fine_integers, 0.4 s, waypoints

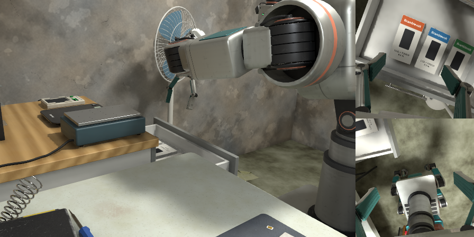R 413 -41 464, 0 0 -100, 0 -100 0, 144. L 675 172 254, -3 30 -95, 98 19 3, 114. Camera -395 960 611, 77 -57 -30, -58 -81 3
41310,-4116,46449,31404,0,-9,14386,67536,17156,25385,-18430,-22441,-3173,11391

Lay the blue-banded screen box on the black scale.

41312,-4085,46441,31417,1,-13,14393,71663,18309,21253,-19942,-19884,-4288,10992
